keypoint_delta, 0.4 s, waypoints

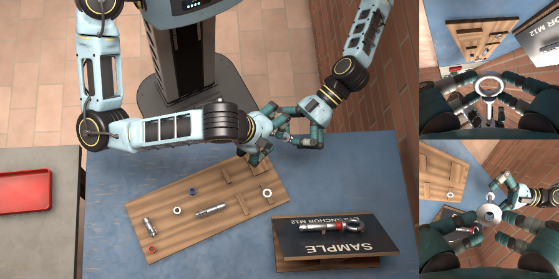R 138 987 353, 54 83 17, 54 -49 68, 32, tips 19 -24 109, 19 24 109, -19 16 106, -19 -17 106. L 187 1095 379, -65 44 -62, 58 -24 -78, 32, tips 19 24 109, 19 -24 110, -19 -21 110, -19 21 109. Base. Camera 1228, 0 94 33, 100 0 0

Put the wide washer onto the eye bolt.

R509511500511491514494504493t500505498i500493496m500500499r500500500 L500499500491505512509497489t500488494i500518488m500513493r500486490 B500500500
